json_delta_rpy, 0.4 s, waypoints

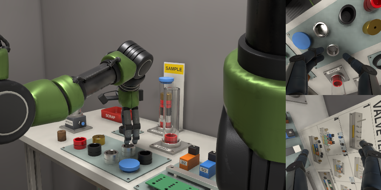R 618 -92 172, 72 10 -69, 69 -28 67, 126, tips 0 -75 146, 12 74 147, -12 74 147. L 530 242 58, 1 0 -100, 64 77 1, 47, tips 0 33 146, 12 -32 146, -12 -31 146. Camera -72 -238 335, 80 57 -20, 58 -81 0

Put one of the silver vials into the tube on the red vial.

{"right": {"position": {"x": -0.1, "y": -0.2, "z": 0.1}, "rotation": {"roll": 0.0, "pitch": -0.1, "yaw": 0.0}, "index": {"index_x": 0.0, "index_y": -0.1, "index_z": 0.0}, "middle": {"middle_x": 0.0, "middle_y": -0.1, "middle_z": 0.0}}, "left": {"position": {"x": 0.0, "y": 0.6, "z": -28.1}, "thumb": {"thumb_x": 0.0, "thumb_y": -2.0, "thumb_z": 0.0}, "index": {"index_x": 0.0, "index_y": 1.9, "index_z": 0.0}, "middle": {"middle_x": 0.0, "middle_y": 1.9, "middle_z": 0.0}}}
